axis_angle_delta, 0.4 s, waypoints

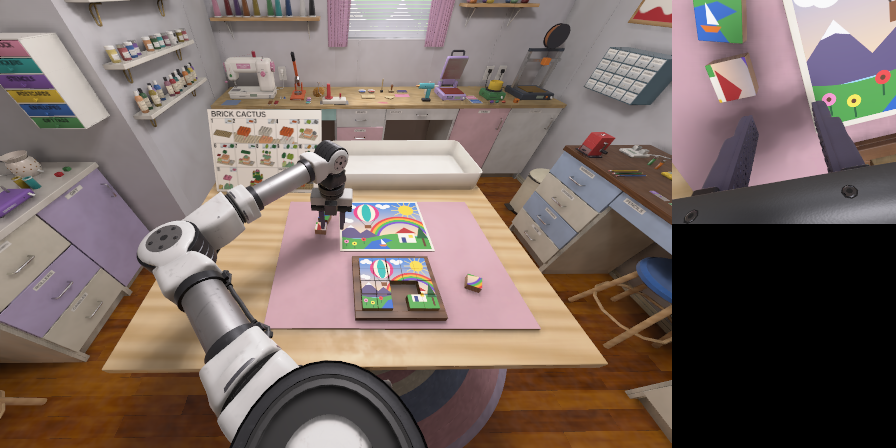R 751 -28 72, -1 0 -100, -12 -99 1, 46. Base. Camera 251 -5 576, 70 -5 -71, -7 -100 0

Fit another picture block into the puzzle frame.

position: 3.6 3.5 -0.9; rotation: 0.54 -0.61 -0.58 0.9
base: 0.0 0.0 0.0
